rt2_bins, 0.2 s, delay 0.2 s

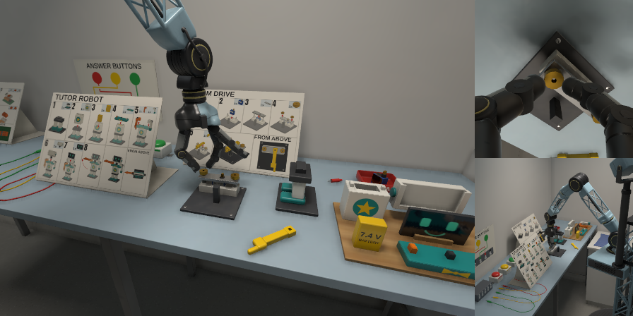R 684 47 96, 4 -3 -100, 85 -53 5, 18, tips 0 -22 176, 30 125 157, 0 19 178, -30 122 159. Base. Camera 246 -341 369, 78 48 -41, 53 -85 0

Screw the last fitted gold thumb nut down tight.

0 128 128 129 129 129 203 225 128 128 128 128 128 128 128 128 128 128 128 128 128 128 128
